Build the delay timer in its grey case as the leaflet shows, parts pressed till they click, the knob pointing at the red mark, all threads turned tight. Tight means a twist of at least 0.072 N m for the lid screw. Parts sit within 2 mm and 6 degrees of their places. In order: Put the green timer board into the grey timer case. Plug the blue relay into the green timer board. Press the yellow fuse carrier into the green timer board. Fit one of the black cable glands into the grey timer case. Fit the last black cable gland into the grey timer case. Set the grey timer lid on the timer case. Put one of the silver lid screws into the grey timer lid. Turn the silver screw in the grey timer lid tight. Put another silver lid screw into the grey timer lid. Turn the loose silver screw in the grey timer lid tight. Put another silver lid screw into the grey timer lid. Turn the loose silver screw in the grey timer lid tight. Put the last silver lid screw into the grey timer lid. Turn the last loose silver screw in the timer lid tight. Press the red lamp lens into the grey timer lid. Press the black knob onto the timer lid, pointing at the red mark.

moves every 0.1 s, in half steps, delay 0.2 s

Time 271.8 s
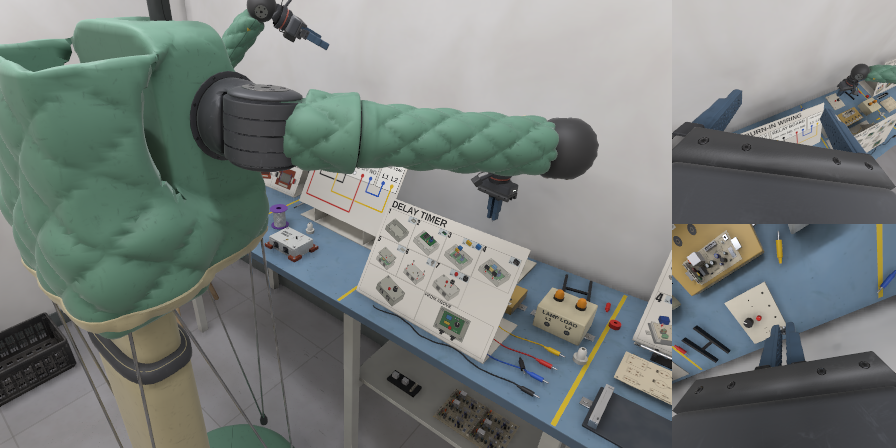C530 R622666561501600500441500581008e602567442 L493548633583550523522509403110e360610635

R435426507499484502500
R428432509500484500500
R421446511500484500500
R416456511499482502500
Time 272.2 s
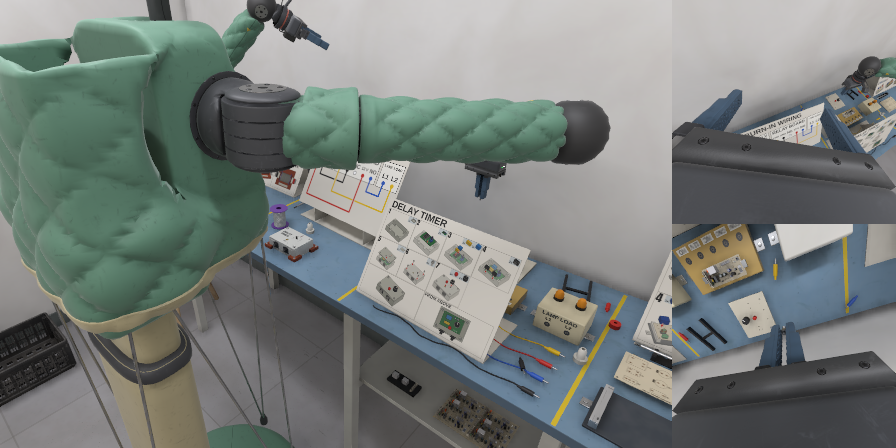C530 R609650563501600500432501574008e602560440 L493548633583550523522509403110e360610635

R407468512499482502500e498486530
R402478512500484500500
R394488511500484500500
R390494513502484501500
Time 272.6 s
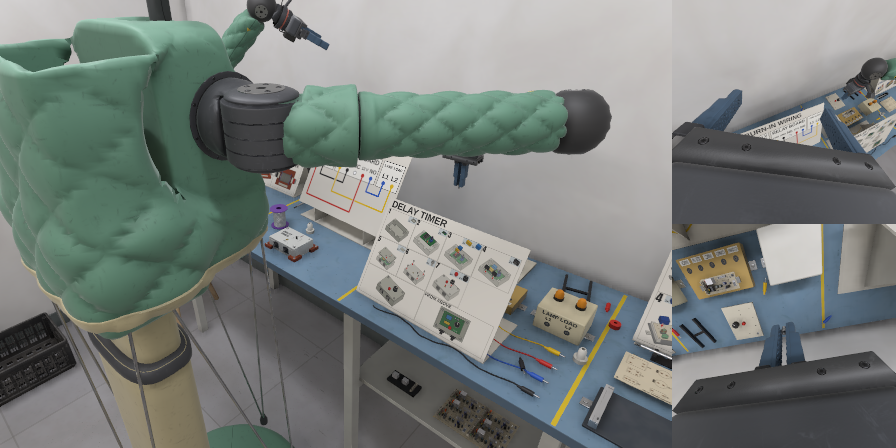C530 R590643565501600500424501565008e602556443 L492548634583550523522509403110e360610635

R390496513500484503500
R387498513499484502500
R389498511500484500500e491502559
R389498511500484500500
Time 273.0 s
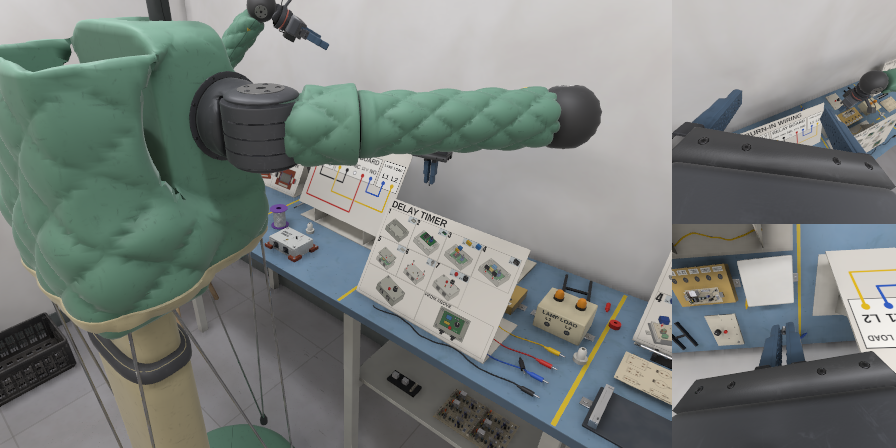C530 R567642569500600500417500555008e601557450 L492548634583550523522509403110e360610635

R387496513500484500500
R390496513500484500500
R387498510500484503500
R386498512500482503500
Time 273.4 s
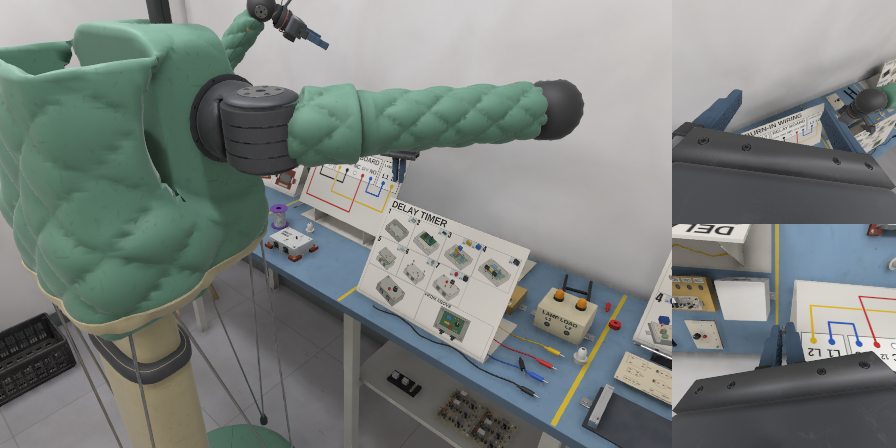C530 R543642572501600500411501545008e599557462 L492548634583550523522509403110e361610635

R385498513500482500500e473508583
R385500513500482500500e470506586 Le504502495
R389506511502482501500e468510581
R394518508502482501500
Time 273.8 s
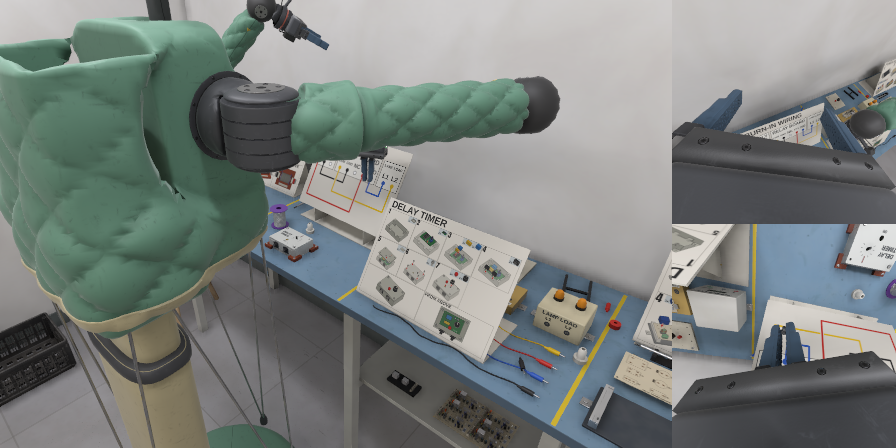C530 R519642575501600499406501533008e594557478 L492547634583550524522509403110e360609635

R404524509500482500500
R417536507500484500500
R425548506500484500500
R434556506502484501500
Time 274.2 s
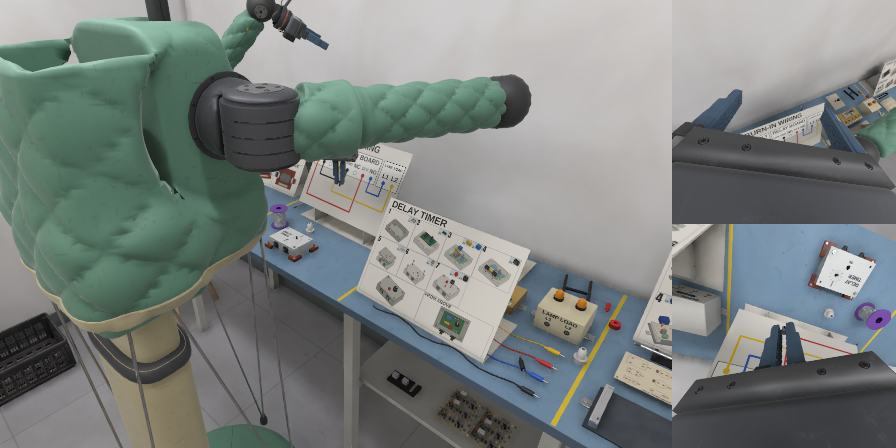C530 R499648577500600499402501521008e587562493 L492548634583550523522509403110e361610635

R445566505502484501500
R453578502502484501500
R462588501500482500500
R467596501500482500500
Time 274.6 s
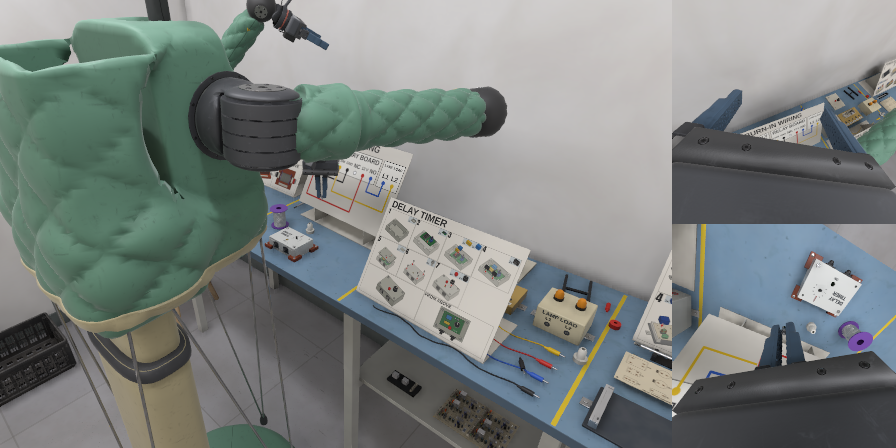C530 R486663579500600500400500509008e580572503 L492548634583550523522509403110e361610635

R472592499500484500500
R476584500502486501500
R479568500503488500500
R483550498501492498500
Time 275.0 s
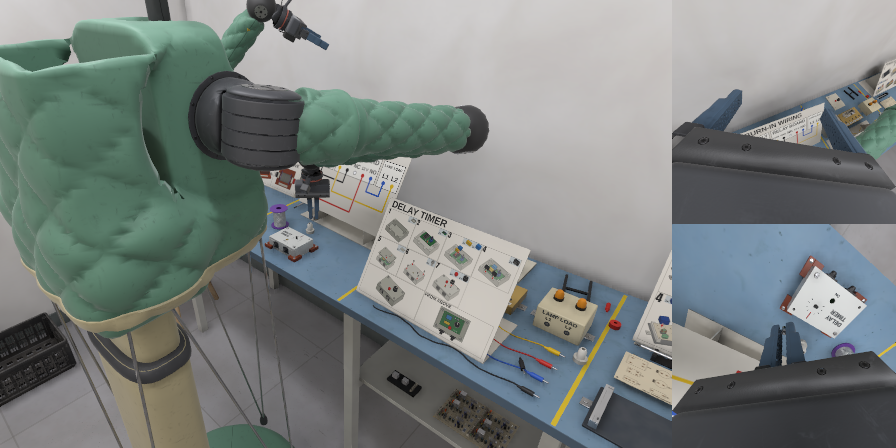C530 R480683580500600499400500497008e574584508 L492548634583550523522509403110e361610635

R489534498500496500500
R491524498
R494518498
R496514499
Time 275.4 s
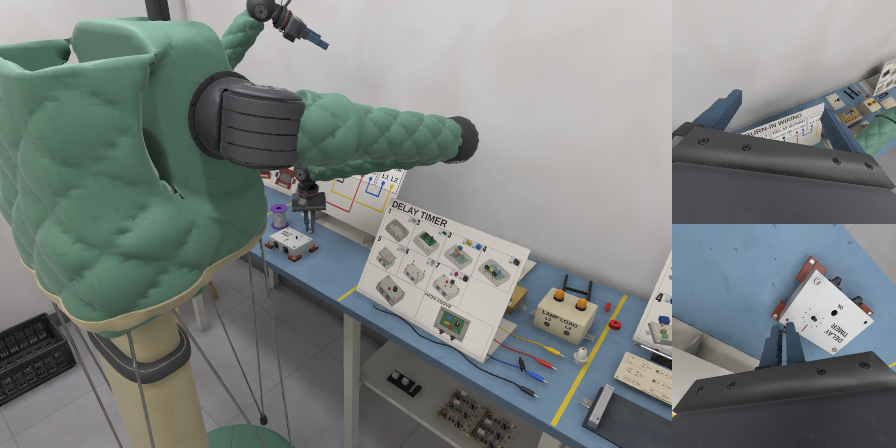C530 R477692580500600499400500493008e571589510 L492548634583550523522509403110e361610635

hold
hold
hold
hold
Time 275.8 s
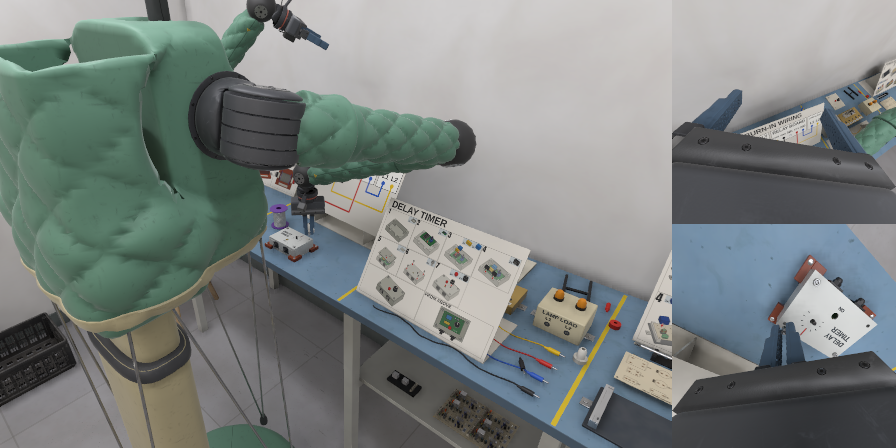C530 R477694580500600499400500493008e570591511 L492548634583550523522509403110e361610635

R500498497
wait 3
R498504496
R498508496501500498500
R500510497
R500508497
R500508497
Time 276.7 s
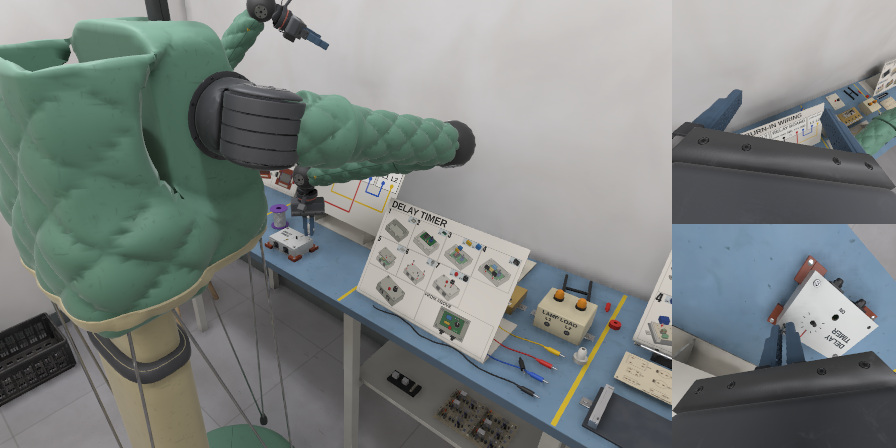C530 R477695580500600500400500493008e569592511 L492548634583550523522509403110e361610635

R500506497
hold
hold
hold
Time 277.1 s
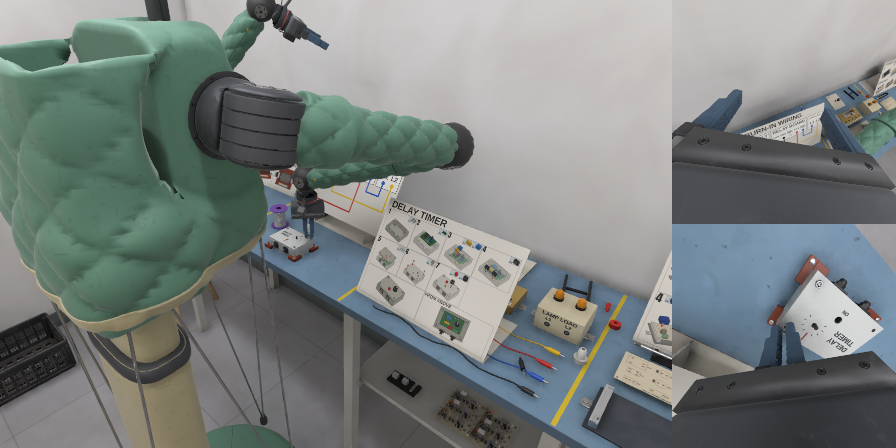C530 R477698580500600500400500493008e569593511 L492548634583550523522509403110e361610635

R500504497
R500510497
hold
R500500497502506501500
R500498497502546501500
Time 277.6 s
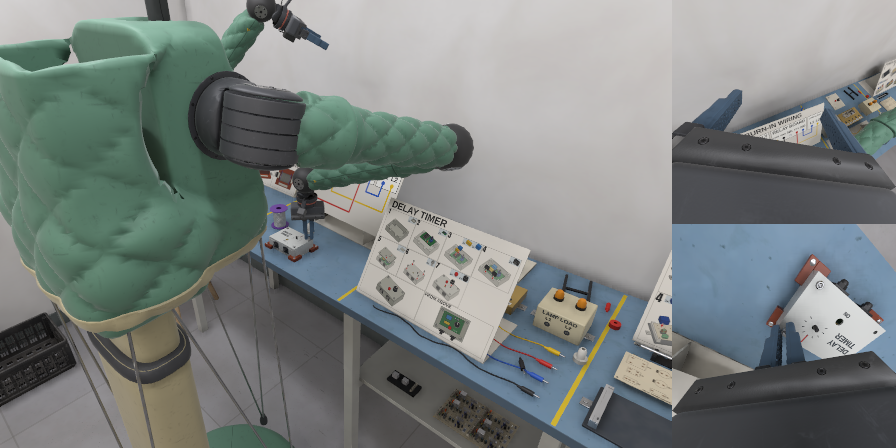C530 R476699580500600500400500493008e569594511 L492548634583550523522509403110e361610635

R500498497500588500500
R501498496500608500500
R501498496500616500500
R501498496500614500500
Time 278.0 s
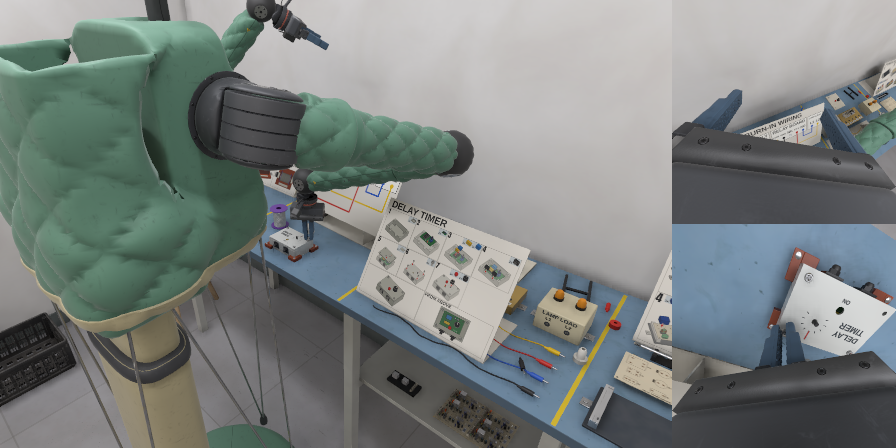C530 R476699580500600500406500535008e569601506 L492548634583550523522509403110e361610635

R501498496500616500500
R501498496500614500500
R502498494500616500500
R502498494500614500500
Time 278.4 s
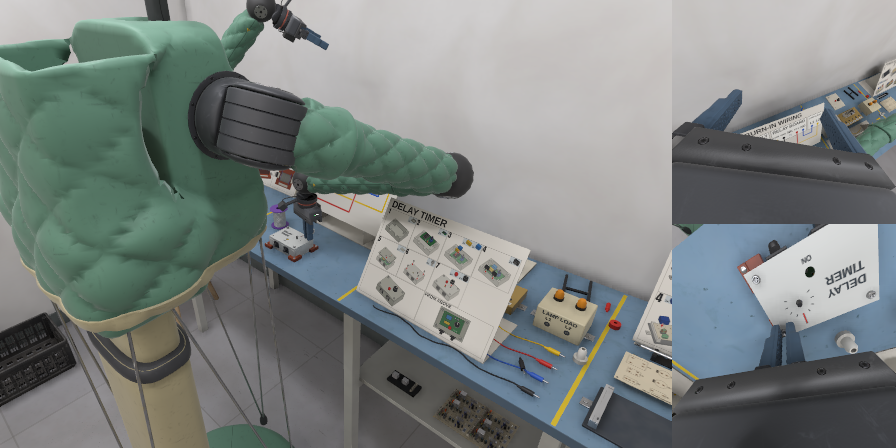C530 R476699581500600500463500593008e568613499 L492548634583550523522509403110e361610635

R502500494500614500500
R502500494498614499500
R500500494498614499500
R500500494500616500500
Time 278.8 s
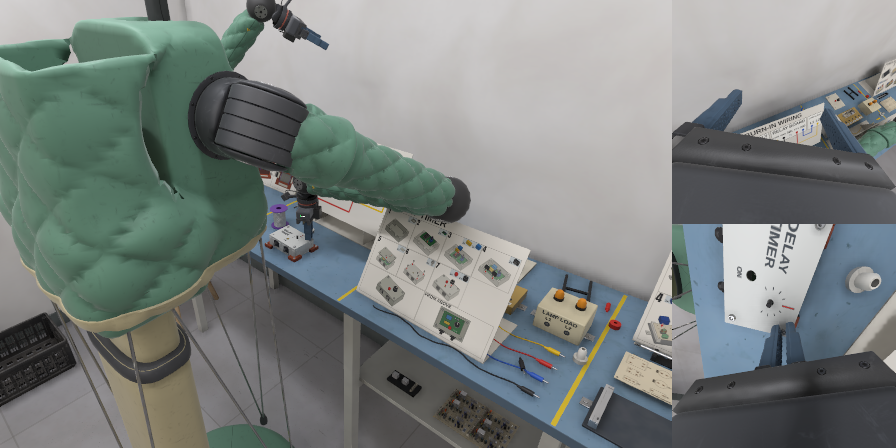C530 R476699581500600501544499590008e565626492 L492548634583550523522509403110e361610635

R500500494500612500500
R500500494500616500500
R500500494500616500500
R498500493499614502500
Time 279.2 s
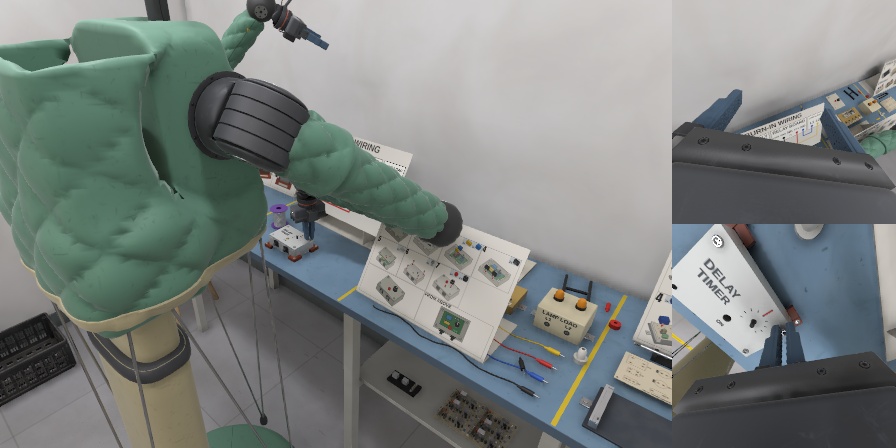C530 R477699581500600501596500527008e559639485 L492548634583550523522509403110e361610635

R498500493499614502500
R498500493500614500500
R498500493500614500500
R498502493499614502500
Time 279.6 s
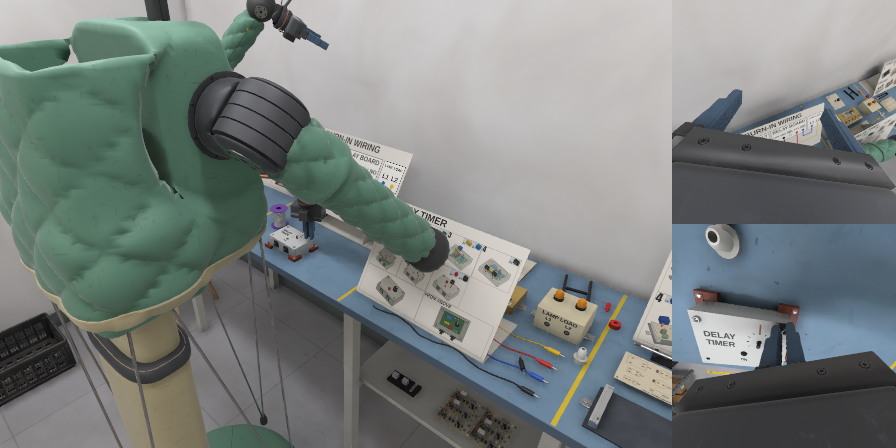C530 R477699581500600501585500447008e549652477 L492548634583550523522509403110e361610635

R498502493499616502500
R497502495499616502500
R497500495499608502510
R497502495499570502508
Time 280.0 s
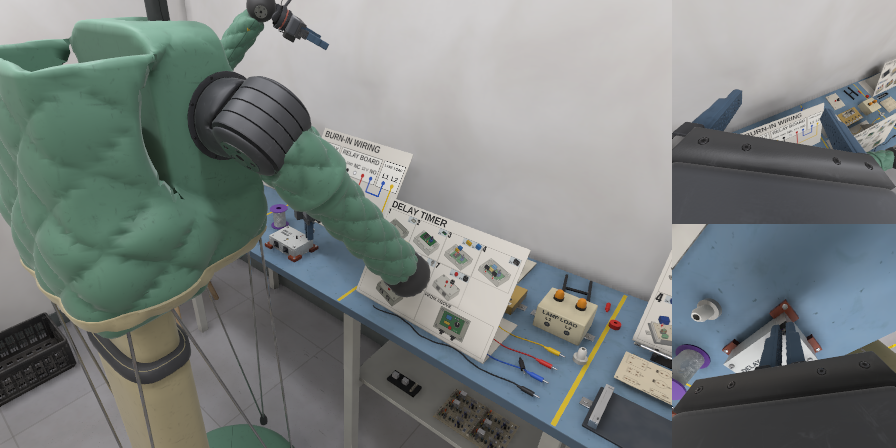C530 R477699581500600501518501402008e535665470 L492548634583550523522509403110e361610635

R498502496500522500500e499496510
R500500500500474500500e549460529
R503498500500440500500
R501498498500422500500
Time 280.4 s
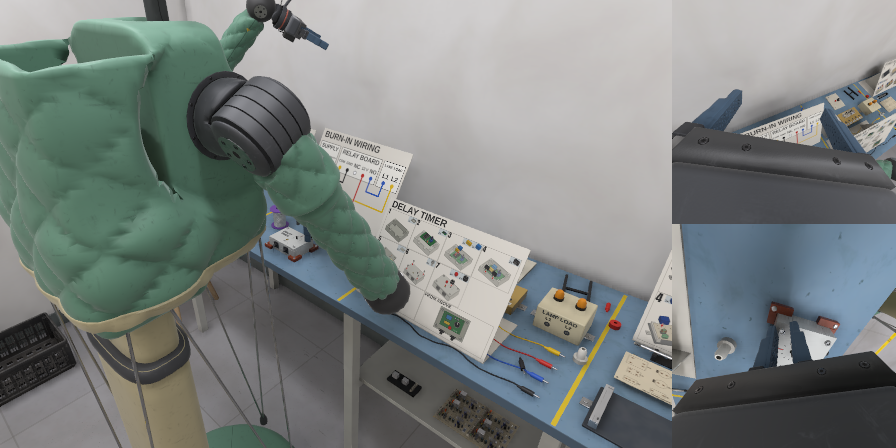C530 R476700580500600501480501402016e534666470 L492547634583550523522509403110e361610635

R500498497500408500500
R500496497500396500500
R500496497500390500500
R501498498500388500500
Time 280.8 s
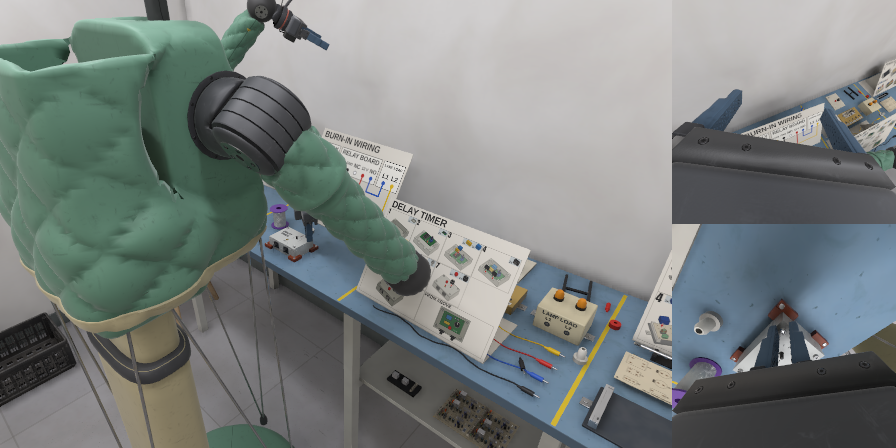C530 R476700581500600500539500408016e546655476 L492548634583550523522509403110e361610635

R500496497500390500500
R500496497500388500500
R498496496500388500500
R500498497499390502500
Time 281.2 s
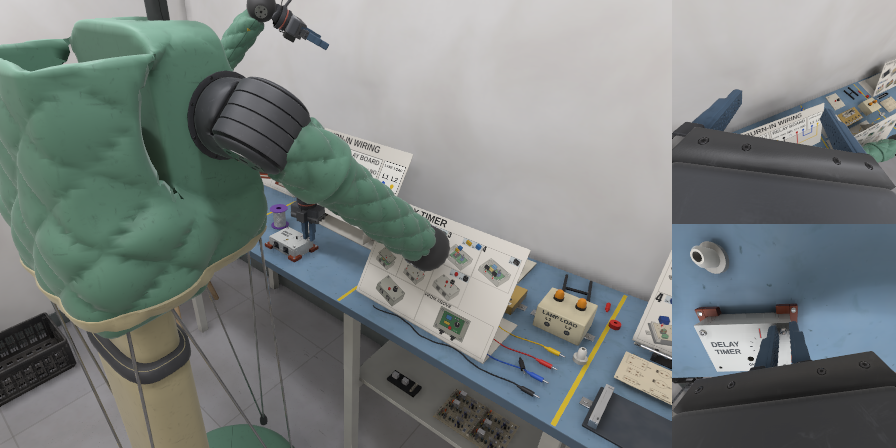C530 R476700580500600500594500465016e557641483 L492548634583550523522509403110e361610635

R500498497499390502500
R500496497500388500500
R500496497500390500500
R500498497500392500500
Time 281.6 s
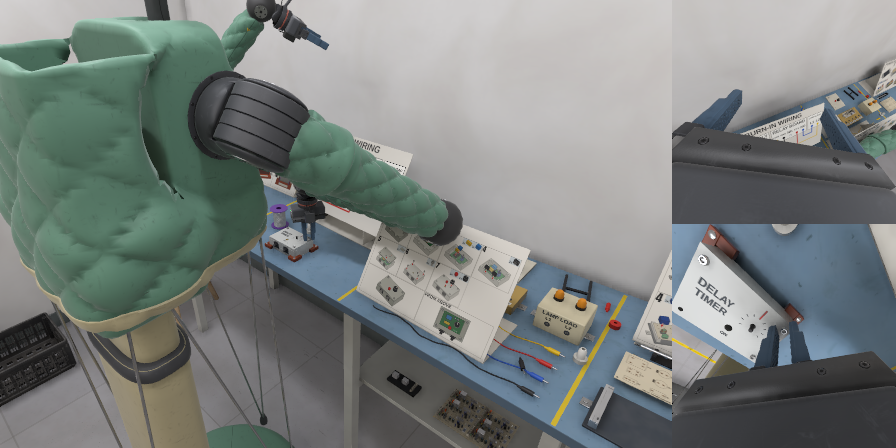C530 R476700581500600500589500545016e564628491 L492548634583550523522509403110e361610635

R500496497500388500500
R500496497500388500500
R500496497500388500500
R500498497500388500500
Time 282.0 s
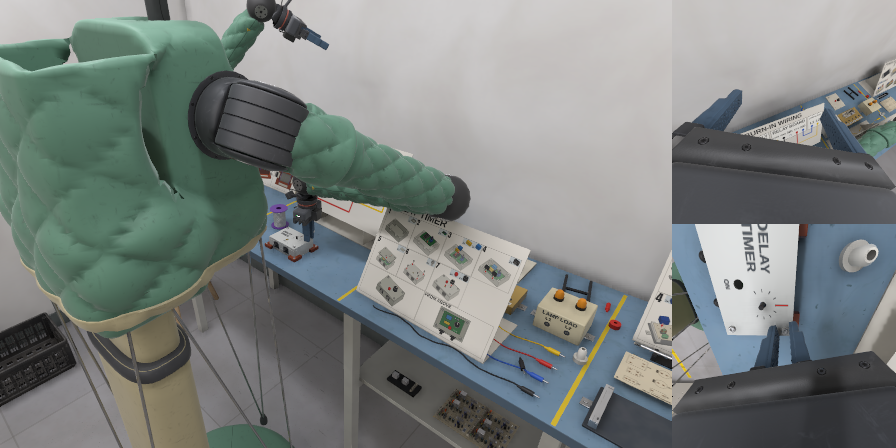C530 R476700580500600500530500595016e567615498 L492548634583550523522509403110e361610635

R500498497498392499500
R501496498498388499500
R501496498500388500500
R500496497500390500500
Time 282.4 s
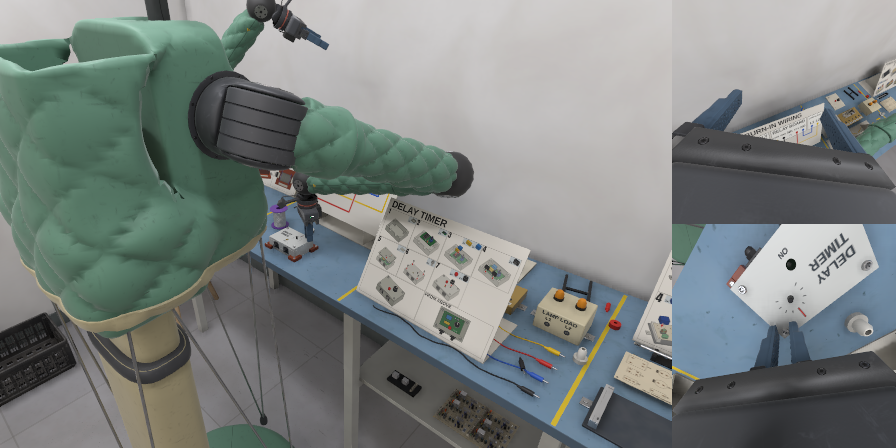C530 R476700580501600500451500587016e569603506 L492548634583550523522509403110e361610635

R500496497500390500500
R500496497498390499500
R500498497498388499500
R500498497500388500500
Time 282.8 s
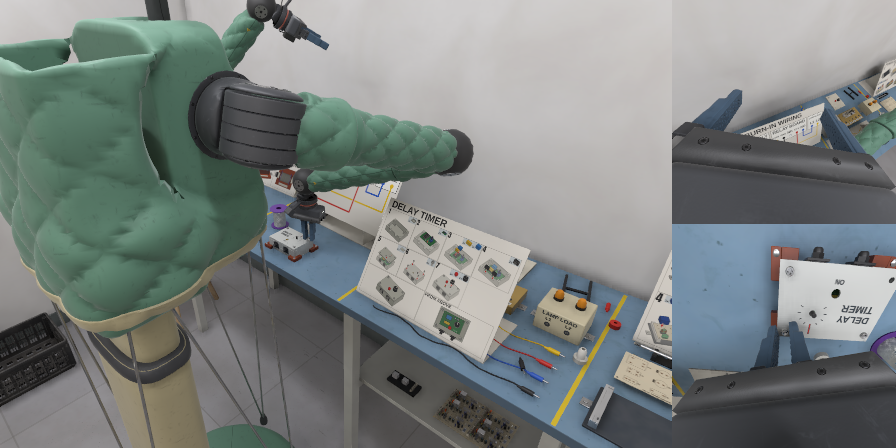C530 R476700580500600500403500525016e568592512 L492548634583550523522509403110e361610635

R500496497500388500500
R500496497500398500500
R500498497498440499500
R500498497500480500500
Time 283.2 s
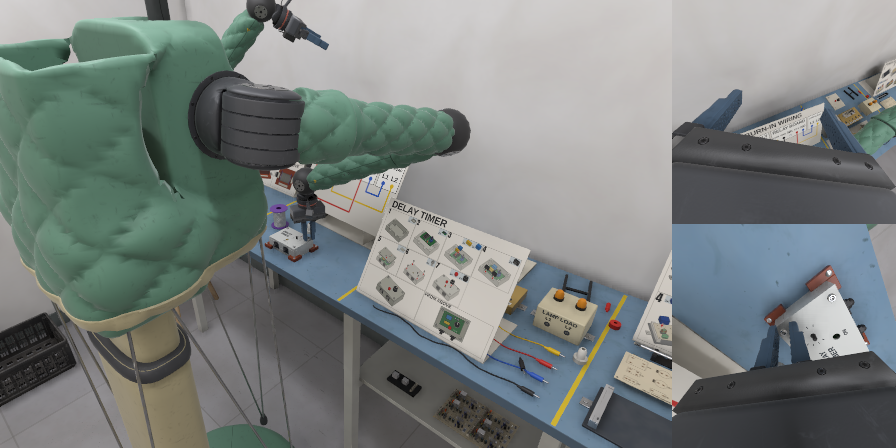C530 R476700580500600501415500447016e567582518 L492548634583550523522509403110e361610635

hold
R500498497500500500484
hold
hold
